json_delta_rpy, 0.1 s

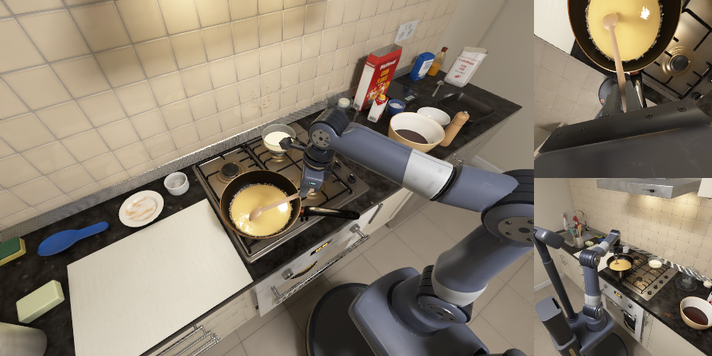R 443 210 245, 8 11 -99, 78 -62 -1, 12. Base. Camera 137 483 792, 56 -29 -78, -47 -88 -1

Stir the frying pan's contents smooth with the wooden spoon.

{"arm": {"position": {"x": 6.1, "y": -10.9, "z": -0.2}, "grip": 0.00}}
